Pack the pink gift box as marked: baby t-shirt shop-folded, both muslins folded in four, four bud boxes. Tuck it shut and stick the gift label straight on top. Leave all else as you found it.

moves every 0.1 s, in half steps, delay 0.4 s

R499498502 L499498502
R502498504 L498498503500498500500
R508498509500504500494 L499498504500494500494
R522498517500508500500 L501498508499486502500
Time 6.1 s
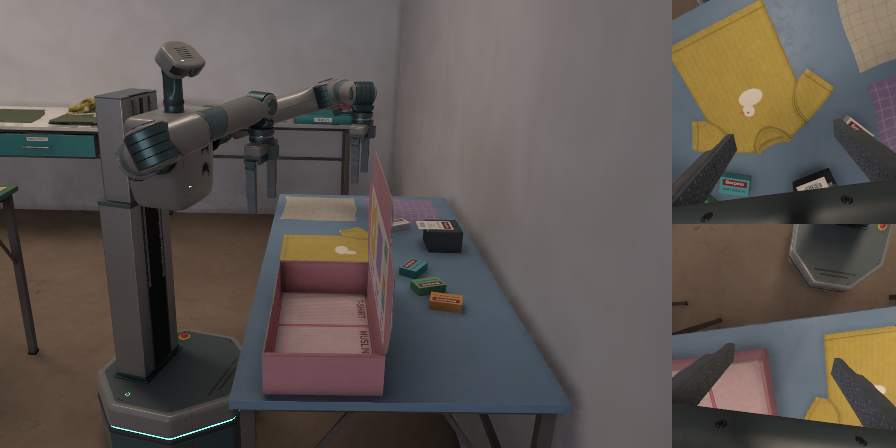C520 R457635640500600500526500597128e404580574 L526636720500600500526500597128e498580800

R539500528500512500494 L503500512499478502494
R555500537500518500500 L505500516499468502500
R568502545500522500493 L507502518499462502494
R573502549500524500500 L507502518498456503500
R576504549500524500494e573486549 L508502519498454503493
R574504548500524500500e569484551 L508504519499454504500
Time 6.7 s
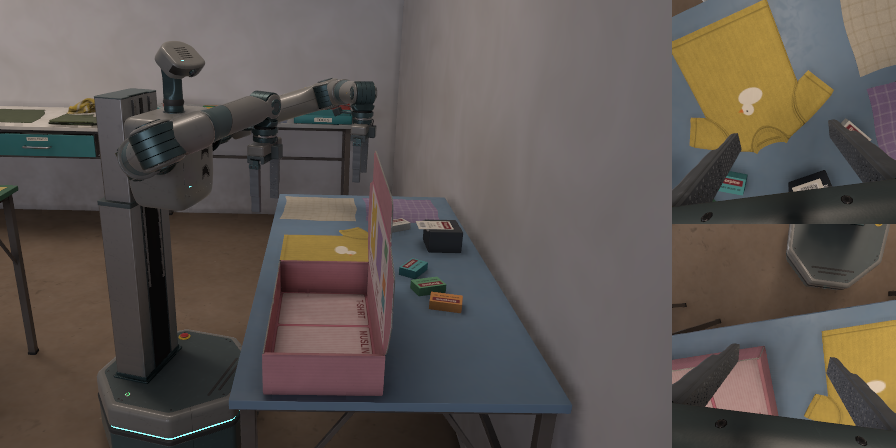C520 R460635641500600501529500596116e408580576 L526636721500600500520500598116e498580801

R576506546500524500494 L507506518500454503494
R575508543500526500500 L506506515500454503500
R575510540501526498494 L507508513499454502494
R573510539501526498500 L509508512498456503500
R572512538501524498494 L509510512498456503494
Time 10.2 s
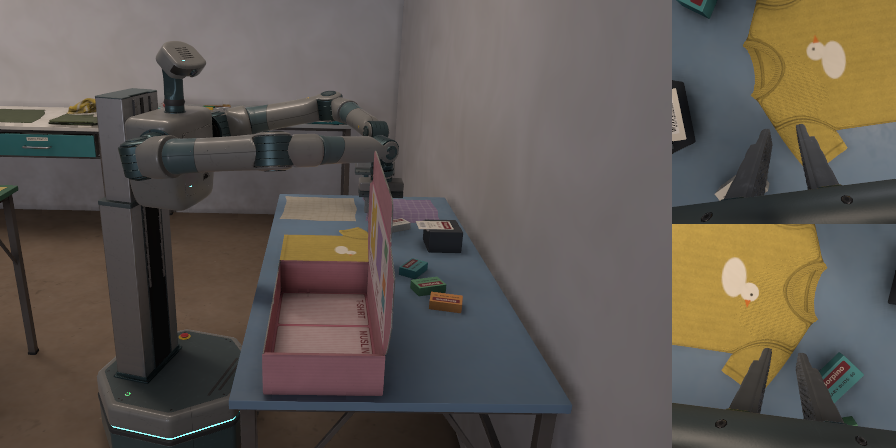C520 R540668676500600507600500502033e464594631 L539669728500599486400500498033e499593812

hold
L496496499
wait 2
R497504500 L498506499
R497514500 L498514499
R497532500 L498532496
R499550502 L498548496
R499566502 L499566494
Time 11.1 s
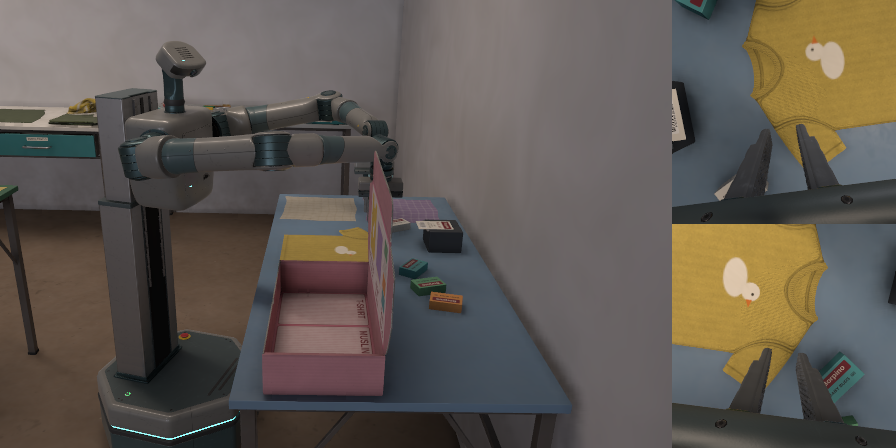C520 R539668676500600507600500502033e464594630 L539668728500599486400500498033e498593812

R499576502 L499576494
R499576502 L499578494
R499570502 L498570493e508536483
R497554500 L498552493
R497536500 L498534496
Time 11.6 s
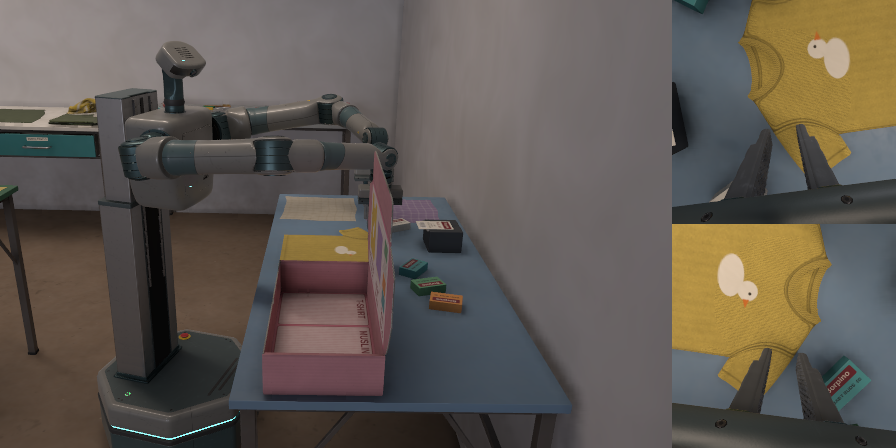C520 R540675676500600507600500502033e465598631 L539675727500599486400500498033e499597811

R497518500 L497518498
L498506499
hold
hold
hold
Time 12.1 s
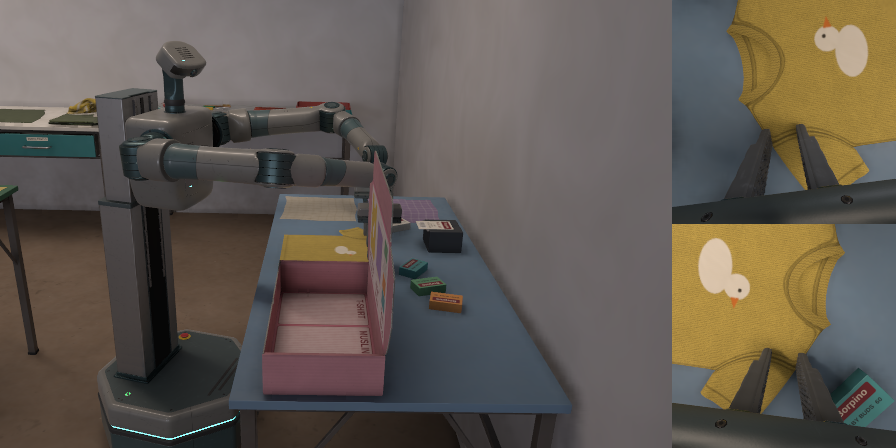C520 R540689676499600507600500502033e466606631 L539689726500599486400500498033e501603809

R498500499 L498500499
R498504499 L498504499
R497506500 L497506500
R496506499 L497506500
R496506499 L497506500
R497506498 L497506500
R498506499 L498506499
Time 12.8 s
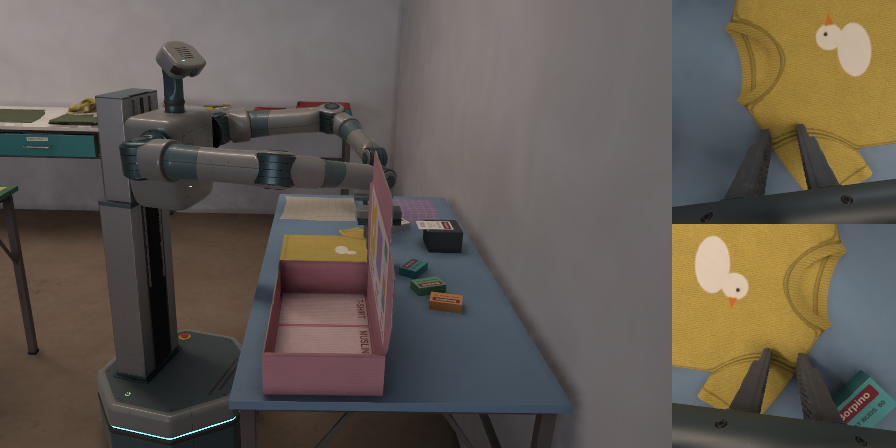C520 R540690676500600507600500502033e466607631 L539690726500599486400500498033e501604809

R498506499 L498506499
R497506500 L498508499
R498506499 L497508500
R498508499
L498506499
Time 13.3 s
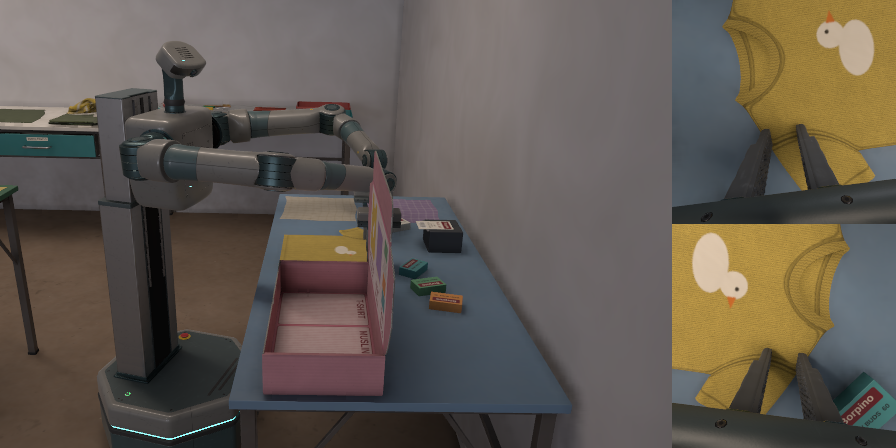C520 R540692676500600507600500502033e466608631 L539692726500599486400500498033e501605809

hold
hold
R498506499500500500495 L497506500500500500495
L497504500
hold
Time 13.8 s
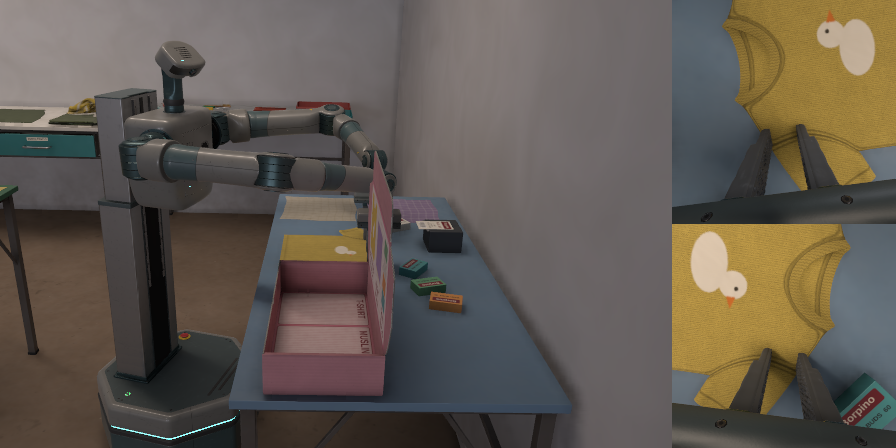C520 R540693676500600507600500502033e466609632 L539692726500599486400500498033e501605809

hold
R497504500498500499495 L498504499501500498495
hold
hold
R498504499501500498500
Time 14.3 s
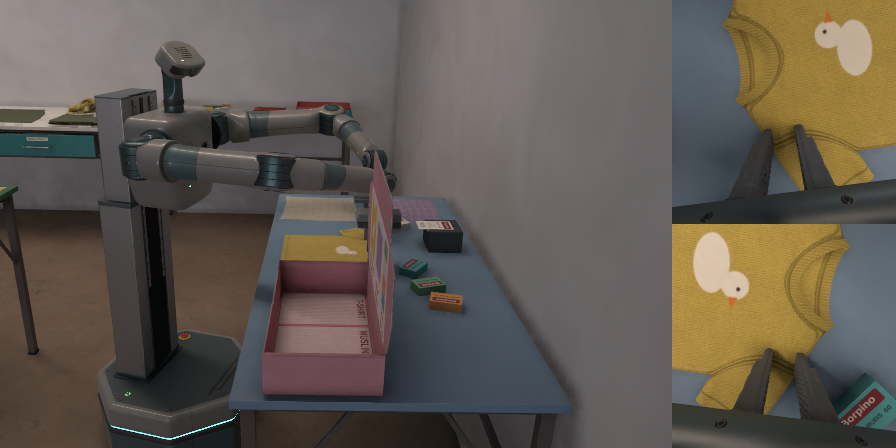C520 R540693676499600507600501502028e466609632 L539692726500599486400500498028e501606809

R498504499501500498494 L500504500498500499495
hold
hold
hold
R498506499500500500496 L497504500500500500495
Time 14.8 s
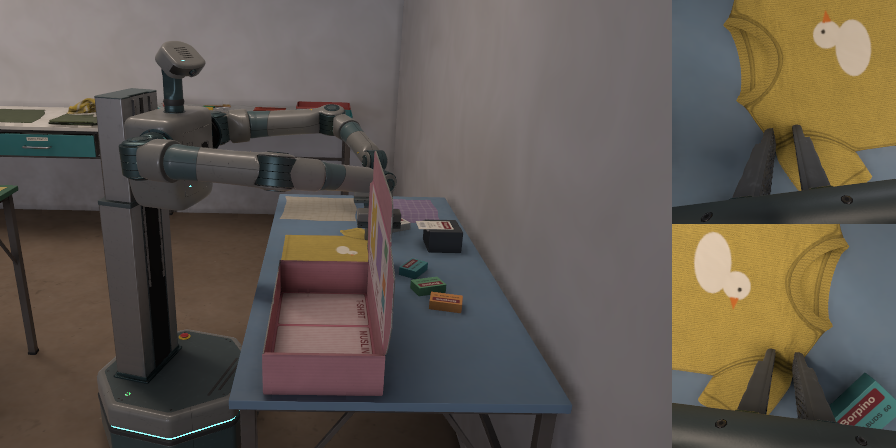C520 R540693676500600506600500502018e466609632 L539692726500599487400500498019e501605808

hold
hold
R498504499 L499506502
R498504499500500500495 L499506502500500500495
hold
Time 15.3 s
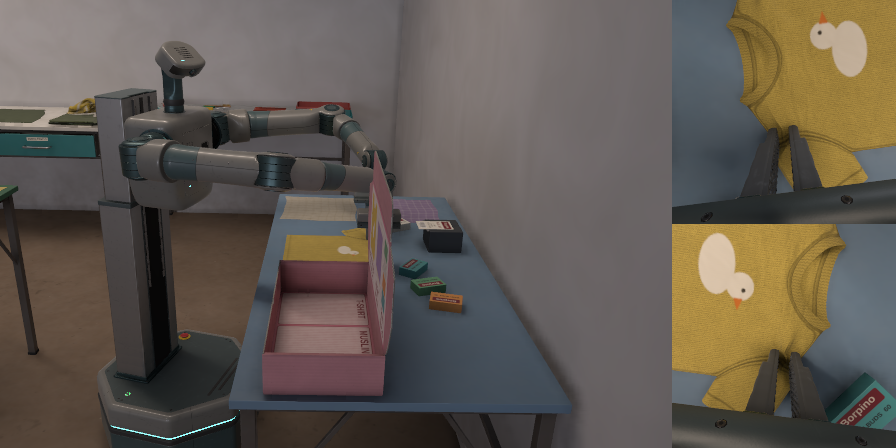C520 R540693676500600507600500502014e466609632 L539692726500599486400500498014e501606809

hold
L499504502
R498506499501500498497 L499504502501500498497
hold
L497506500
R498504499500500500500
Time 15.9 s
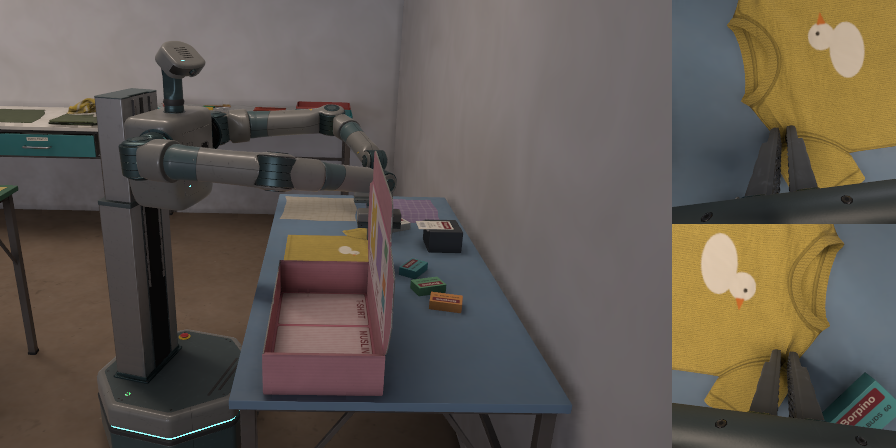C520 R540693676499600507600500502010e466609632 L539692726500599485400500498009e501606809

hold
L499504502502500501490
R497506500
hold
L497506500
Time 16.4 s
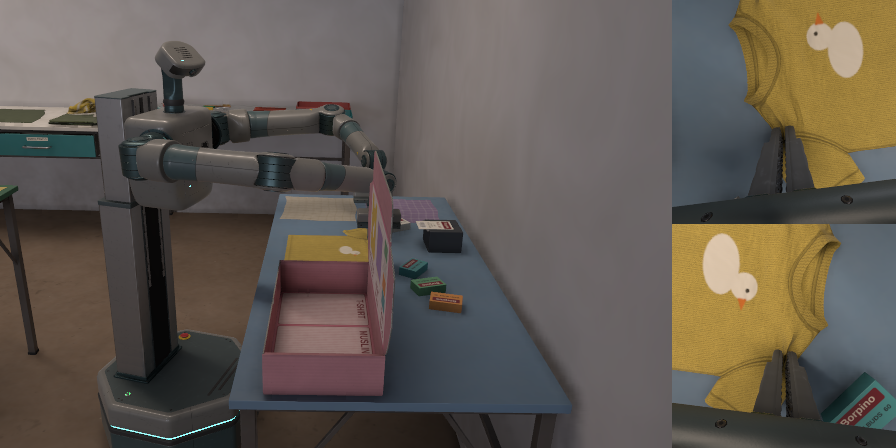C520 R540693676500600507600500502006e466609632 L539692726501599486400501498005e501606809

R498504499
hold
hold
hold
hold
L497504500
R497506500
hold
L497506500
R498504499
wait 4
L499504502
R497506500
L497506500
hold
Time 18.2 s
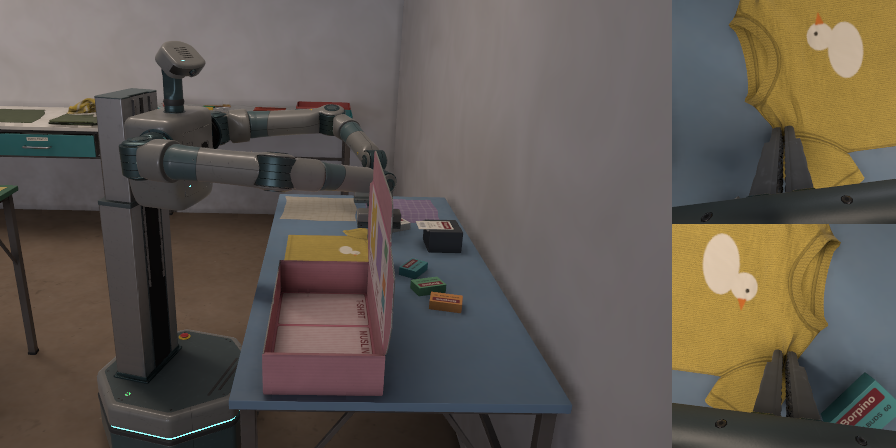C520 R540693676500600507600500502006e466609632 L539692726500599486400500498004e501606809

R498504499
hold
L497504500
hold
R498506499
L499506502
hold
R497504500
hold
L497504500
hold
R498506499 L497506500
hold
R498504499
L497504500
hold
L497506500
hold
hold
L497504500
R498506499
hold
L497506500
hold
R498504499
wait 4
L497504500
hold
hold
hold
R497502500 L497502500
R497496500500500497500 L497496500501500498500
R498486499501500496500 L497488500500500497500
R498474499501500496500 L496476502501500496500
R498460499501500493500 L496462502501500493500
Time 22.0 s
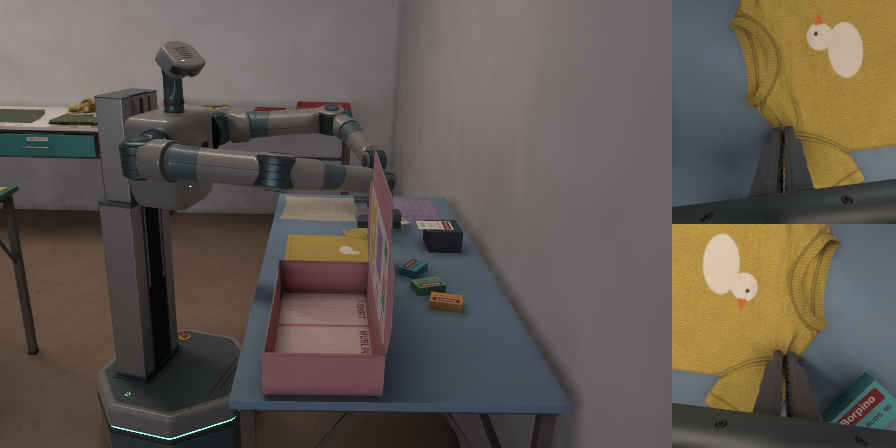C520 R540693676500600507600500502005e466609632 L539692726500599486400500498004e501606809

R497448500500500490500 L496448502500500490500
R497440500501500488500 L499440502500500490500
R498432499501500488500 L500434500500500490500
R501430498501500488500 L503432500500500490500
R504428498500500490500 L504430501501500488500
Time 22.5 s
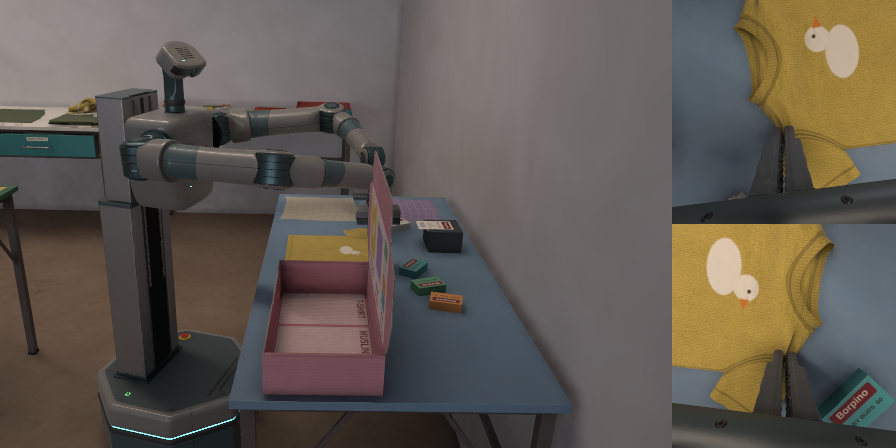C520 R540689676503600507600497502005e465606630 L539689726503599486400503498004e500604810

R507430498500500490500 L507430501501500488500
R510430497499500489500 L510430500501500488500
R513430500499500489500 L513430500500500490500e493462499
R514430501500500490500 L514430501500500490500
R516430499500500490500 L517430501501500488500
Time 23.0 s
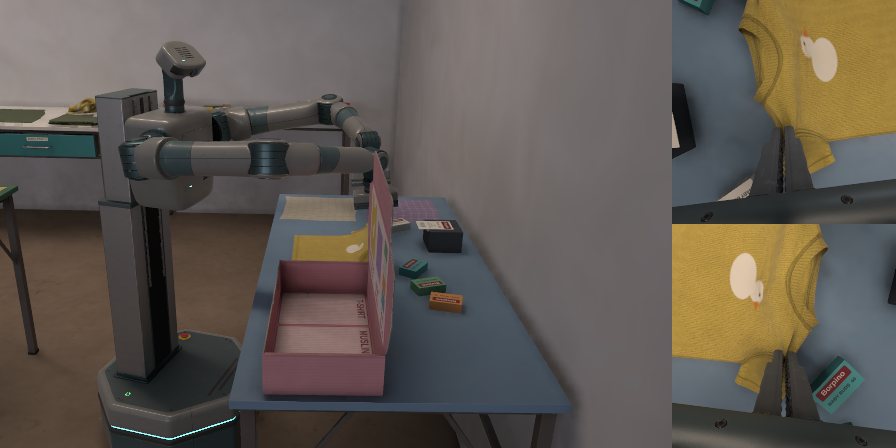C520 R541675676511599507599489502005e462598625 L540675726511598486401511498004e499596813

R517432498501500488500 L517430501501500488500
R518432499501500488500 L518430499501500488500
R518432499501500488500 L517432501501500488500
R518430499499500489500 L517430501501500488500
R517430498499500489500 L517430501499500489500
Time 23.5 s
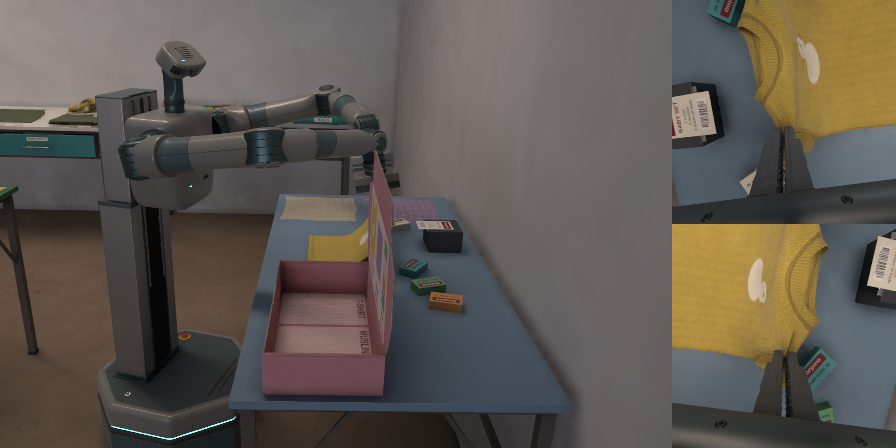C520 R544661676518598507598482502005e460590624 L543661726518597487402518498004e497588814

R516430499499500489500 L517430501499500489500
R516430499500500487500e495470509 L517430501500500487500
R516430499500500487500e494468511 L516430499501500488500e491466493
R514428498500500487500 L516428499501500488500e490464490
R514428498501500488500 L513428500501500488500
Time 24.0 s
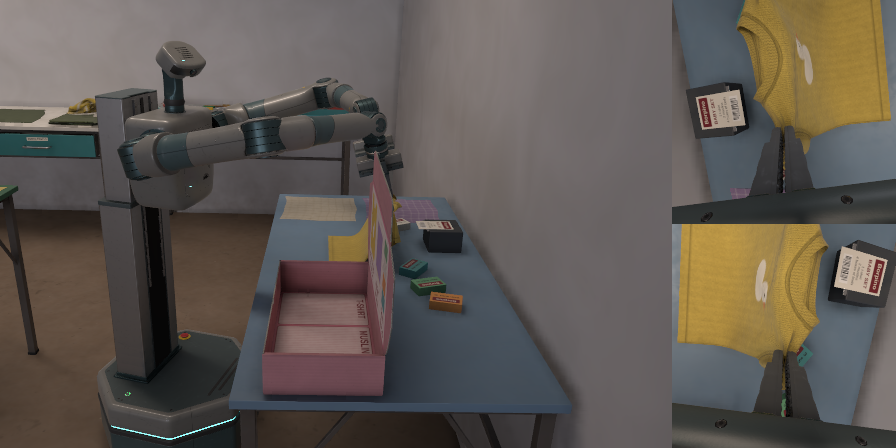C520 R548647676526596507597474502005e459584624 L547647726526596487403526498004e495581813

R513428500501500488500 L514430501500500487500
R514430501501500488500 L514430501500500487500
R514430501499500489500 L514430501500500487500
R513432500499500489500 L513432500501500488500
R511438499500500490500 L513436500501498488500
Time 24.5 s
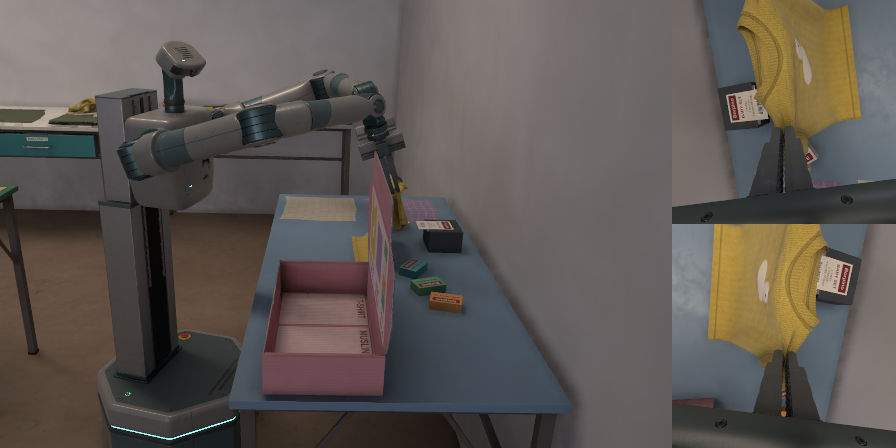C520 R552633676534594508594466502005e457577625 L551633726533593487406533499004e493574813

R510446497500500490500 L511446499502498491500
R508456499 L508456499501500493500
R506468499499500494500 L506468499499500494500
R503478500 L503478500
L500488500500500497500
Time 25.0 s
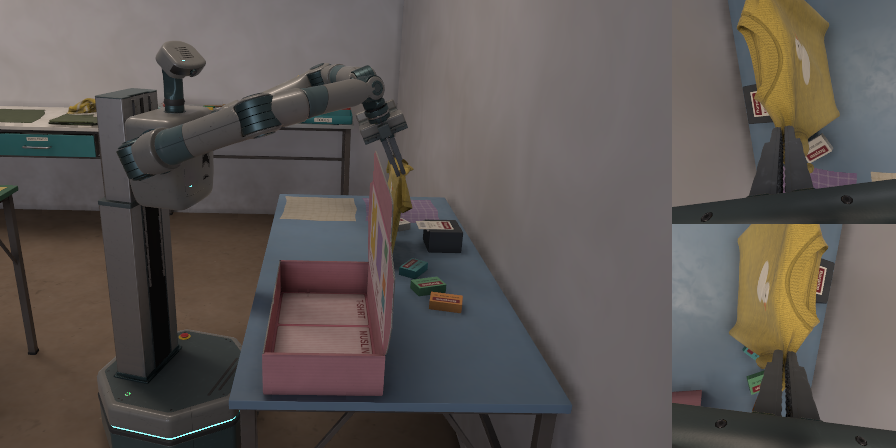C520 R555619676541591508591459502005e455571627 L554620727541590487409541498004e491569812

hold
hold
hold
hold
hold
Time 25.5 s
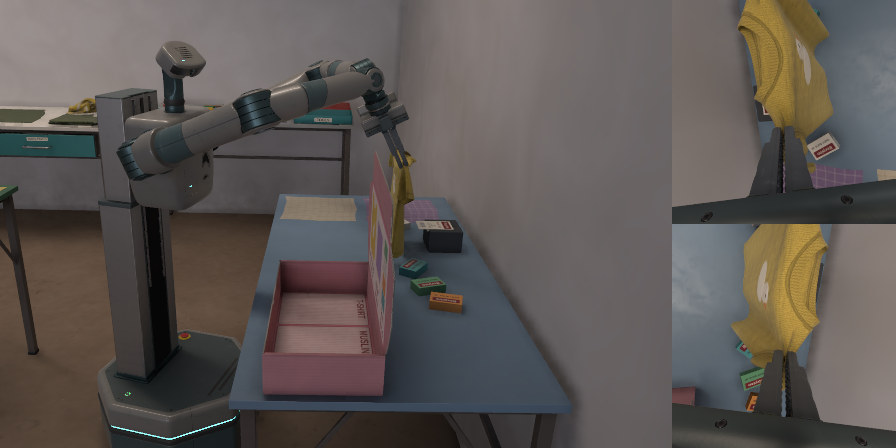C520 R556614676543590508590456502005e455569628 L555614727543589487410544498004e490566812

hold
hold
hold
hold
hold
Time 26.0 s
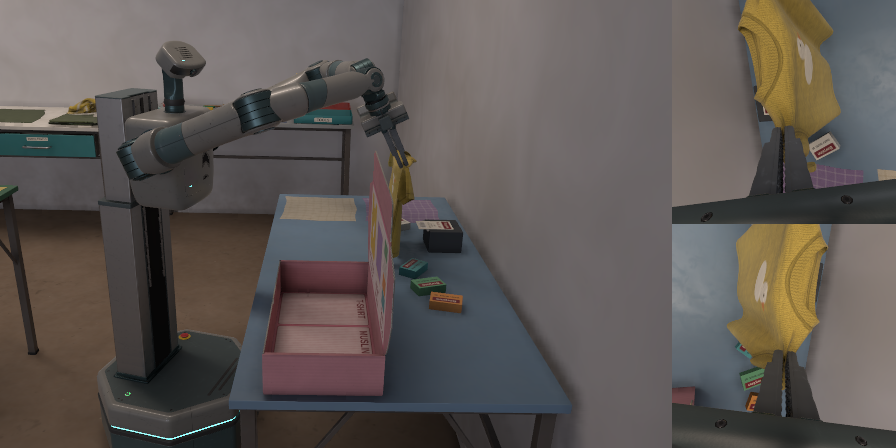C520 R556614676543590508590456502005e455569628 L555614727544589487410544498004e490566812

hold
hold
hold
hold
hold
